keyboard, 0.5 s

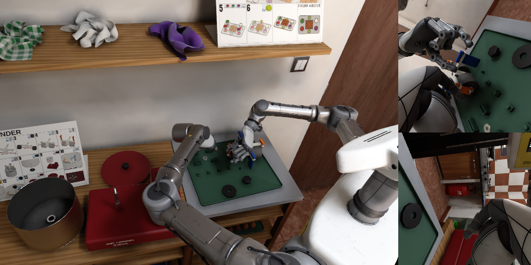R 210 922 864, -72 67 -16, 19 -4 -98, 31, tips 13 18 134, 16 84 135, 7 47 80, -11 43 71. L 89 938 895, -7 92 39, -98 2 -21, 53, tips 11 -3 133, 16 -99 136, 7 -47 80, -11 -43 71. Base. Camera 1915, 5 67 74, 100 -7 0

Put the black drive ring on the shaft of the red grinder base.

R> d33 r24 w33 x1 L> d71 f50 s52 k12 q3 l2
